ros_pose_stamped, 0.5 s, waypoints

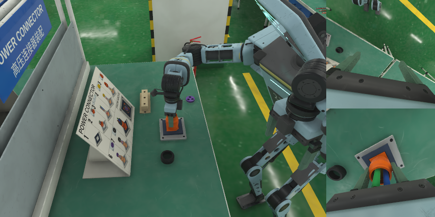R 525 -249 66, -1 0 -100, -55 -84 0, 57. L 430 257 375, 0 0 -100, 0 100 0, 110. Base. Camera 866 545 898, -26 -70 -66, -92 38 -3
right_pose: {position: {x: 0.5249, y: -0.2489, z: 0.0664}, orientation: {x: 0.958, y: -0.287, z: -0.003, w: 0.001}}
right_gripper: {position: 0.0570}
left_pose: {position: {x: 0.4301, y: 0.2567, z: 0.3746}, orientation: {x: 0.000, y: 1.000, z: -0.001, w: 0.001}}
left_gripper: {position: 0.1100}
base: {forward: 0.0000, left: 0.0000, turn_left: 0.000}

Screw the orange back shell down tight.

right_pose: {position: {x: 0.5263, y: -0.2500, z: 0.0661}, orientation: {x: 0.710, y: -0.704, z: 0.002, w: 0.001}}
right_gripper: {position: 0.0510}
left_pose: {position: {x: 0.4305, y: 0.2565, z: 0.3744}, orientation: {x: 0.000, y: 1.000, z: -0.001, w: 0.000}}
base: {forward: -0.0001, left: 0.0000, turn_left: 0.000}
